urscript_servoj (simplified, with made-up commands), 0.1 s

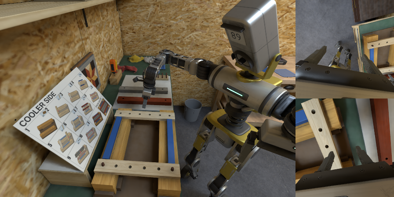R joints 86 81 -82 124 81 -92 82, 371 -359 168, 14 -12 -98, -64 -77 0, 68. L joints 136 53 -104 98 -60 109 -106, 387 264 389, 0 0 -100, 46 -89 0, 110. Torso joints 465. Base. Camera 729 268 737, -41 -69 -60, -85 52 -1
right: servoj([1.4948, 1.4160, -1.4358, 2.1556, 1.4102, -1.6010, 1.4234])
right: rq_move(97)
left: servoj([2.3666, 0.9186, -1.8157, 1.7032, -1.0391, 1.9022, -1.8478])
left: rq_move(0)
set_torso([0.465])
set_base([0.000, 0.000, 0.0000])

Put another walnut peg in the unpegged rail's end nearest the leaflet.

right: servoj([1.4673, 1.6121, -1.4271, 2.1943, 1.4130, -1.5488, 1.3266])
set_base([0.000, 0.000, 0.0002])
